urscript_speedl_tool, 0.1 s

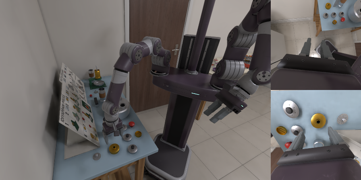R -107 614 487, 1 100 1, -84 1 -54, 80. L 331 372 412, -56 82 -6, -11 1 99, 34. Base. Camera 690, 1 52 86, 100 -2 0

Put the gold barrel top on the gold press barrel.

speedl(in_tool([-0.001, 0.002, 0.056, 0.00, 0.00, 0.00]), a=5) # right
rq_move(39) # right
speedl(in_tool([0.000, 0.000, 0.000, 0.00, 0.00, 0.00]), a=5) # left
rq_move(162) # left
set_base([0.000, 0.000, 0.00])
